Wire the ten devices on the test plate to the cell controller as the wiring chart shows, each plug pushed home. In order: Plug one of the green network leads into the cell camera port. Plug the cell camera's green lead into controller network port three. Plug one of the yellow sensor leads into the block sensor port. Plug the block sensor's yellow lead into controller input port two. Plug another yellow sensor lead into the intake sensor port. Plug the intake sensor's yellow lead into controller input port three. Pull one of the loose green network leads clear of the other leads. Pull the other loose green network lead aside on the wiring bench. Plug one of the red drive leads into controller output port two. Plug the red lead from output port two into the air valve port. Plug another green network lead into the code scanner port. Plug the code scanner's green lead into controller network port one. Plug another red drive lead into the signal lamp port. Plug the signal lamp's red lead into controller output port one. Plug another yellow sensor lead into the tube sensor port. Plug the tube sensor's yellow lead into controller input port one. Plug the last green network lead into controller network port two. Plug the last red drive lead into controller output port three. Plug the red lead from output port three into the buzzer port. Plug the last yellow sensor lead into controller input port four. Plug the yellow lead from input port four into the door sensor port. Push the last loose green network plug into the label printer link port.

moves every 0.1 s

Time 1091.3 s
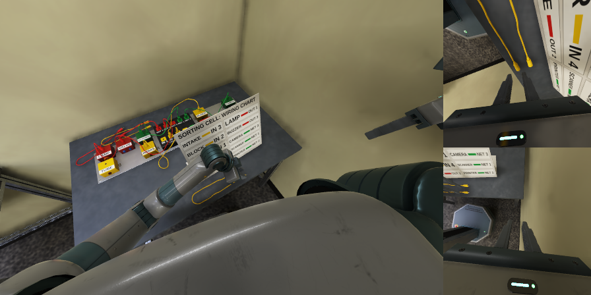C559 R620599317490597523591500540028e656565229 L523669310550586513473501596028e426645260 E481558

L505516500505501482500
L504516500506500481500
L503516500506500482500
L501516500505500484500
L500516500504500489500
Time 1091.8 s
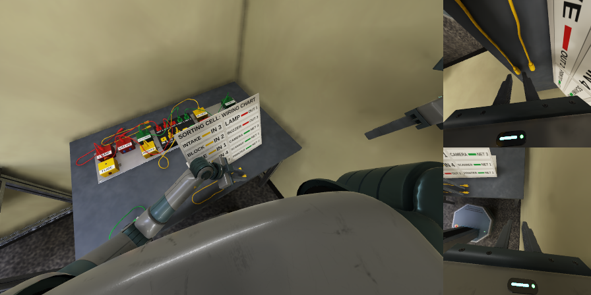C559 R620599317490597523591500540028e656565229 L525676311569570518475500597028e421652242 E481558

L500516500
L499511500
L500506499
hold
hold
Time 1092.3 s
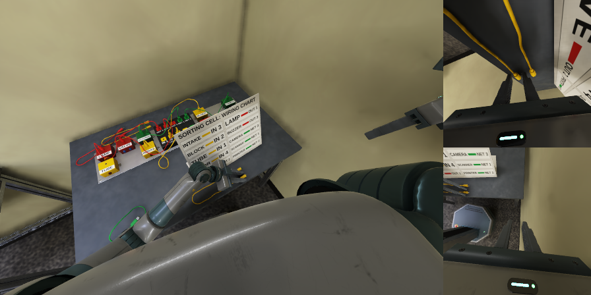C559 R620599317490597523591500540028e656565229 L525680311572567519474500597028e419652238 E481558

hold
L500499499500500499472
hold
L499499499
hold
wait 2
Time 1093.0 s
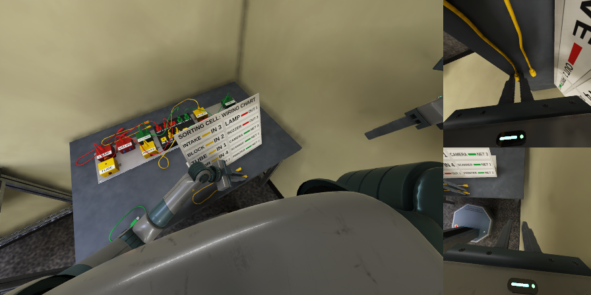C559 R620599317490597523591500540028e656565229 L525680311572567519474500597013e419653238 E481558

L498486498
L497471498
L494453498e497495516
L491441497500501501500e495492524
L484436495499503502500e489488532
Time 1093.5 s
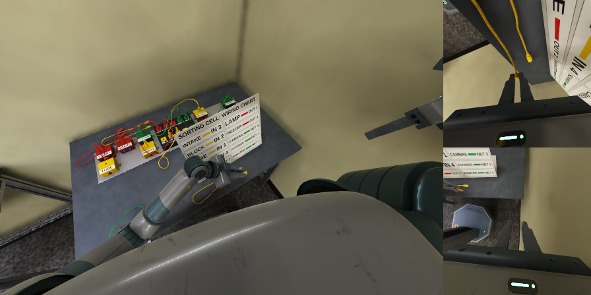C559 R620599317490597523591500540028e656565229 L523665310572567519475500597013e418651241 E481558

L477436493499507503500e484483540
L468443490498512506500
L460450488498516510500
L453461486498518513500
L448470485499519515500
